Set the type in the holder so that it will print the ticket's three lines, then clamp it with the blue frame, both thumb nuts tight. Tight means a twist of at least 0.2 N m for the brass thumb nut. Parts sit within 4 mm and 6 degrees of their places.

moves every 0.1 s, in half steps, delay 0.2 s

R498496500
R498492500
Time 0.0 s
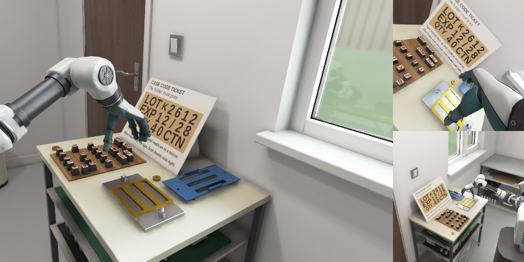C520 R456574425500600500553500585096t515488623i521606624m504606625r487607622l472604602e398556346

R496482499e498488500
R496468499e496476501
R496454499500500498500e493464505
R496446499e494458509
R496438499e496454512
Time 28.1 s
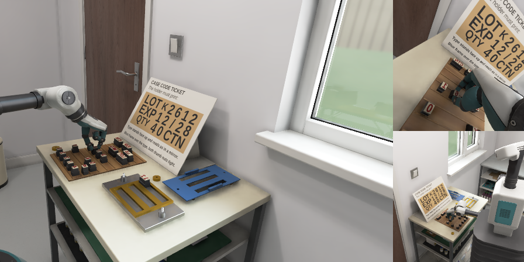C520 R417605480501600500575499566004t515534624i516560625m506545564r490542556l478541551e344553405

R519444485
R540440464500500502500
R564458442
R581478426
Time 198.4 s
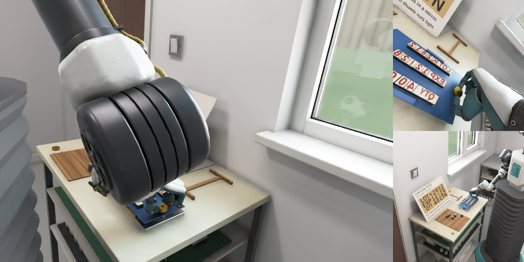C520 R490606395500600500575500566011t518528607i518564608m506545565r490543557l478541552e489523308

hold
R498504502
Rt500503498m500500499
R498500502i501494498r500500499l500501499
Rt500504498
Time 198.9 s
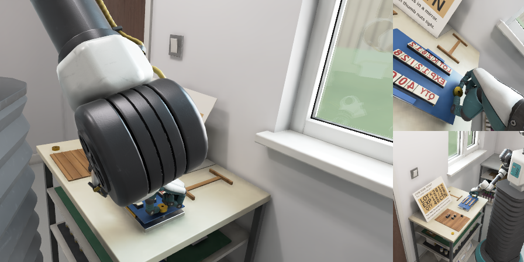C520 R490607395500600500575500566011t518528606i518564607m506545565r490543557l478541552e489523308

Ri501493498m500500499r500501499
R498498502t500505498
R500496502
hold
R498496500
R496494499t499504498i500495498
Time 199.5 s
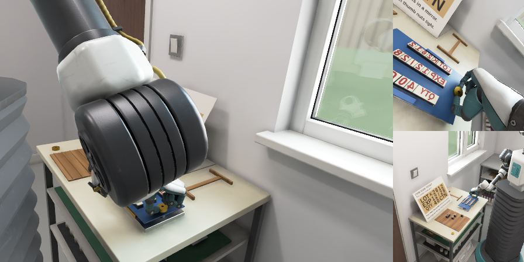C520 R490607395500600500575500566011t518528607i518564608m506545563r490543556l478542551e489523308

R496496501t499503498
R498498502t499502498i500496498
R498500502m500500501r500499501l501499501
R498502502t500501499m500500502
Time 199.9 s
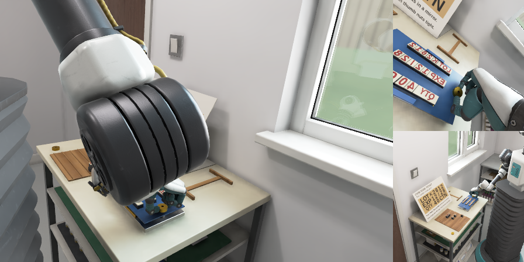C520 R490606395500600500575500566011t518528607i518564608m506545563r490543556l478542551e489523308

Rt500502499
Rt500503499i501494498
R498500500t500504498i501493497m500500499l500501500
R496498499r500501499l500501499
R495496503i501493498m500500498
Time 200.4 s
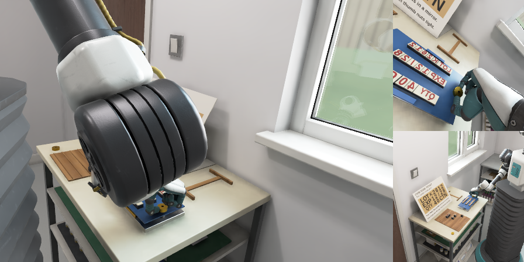C520 R490607395500600500575500566011t518528606i518564608m506545565r490542557l479541552e489523308

hold
R498494502
R497494504
R495496503
